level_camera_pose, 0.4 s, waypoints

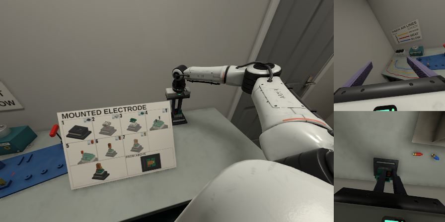R 56 400 587, -3 98 18, -98 0 -18, 23. L -584 36 -172, -78 26 56, 62 34 71, 128. Base. Head -42 34. Camera 1376, 0 56 83, 100 0 0
R514600397497598518402500482023 L354509207422526556562534571128 B500500500 E500500

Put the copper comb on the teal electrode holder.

R514589396497598517402500482023 B500500499
